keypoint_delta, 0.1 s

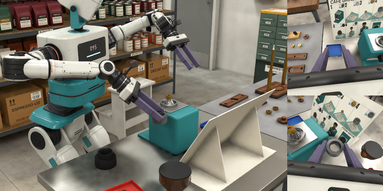R 53 526 1176, 75 65 -8, -10 0 -99, 58. L 225 443 1538, 53 67 -52, -70 0 -71, 44. Base. Camera 729, 0 36 93, 100 1 0

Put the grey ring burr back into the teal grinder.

R509460524497499500506499519 L500499500500500500500500500 B500500500
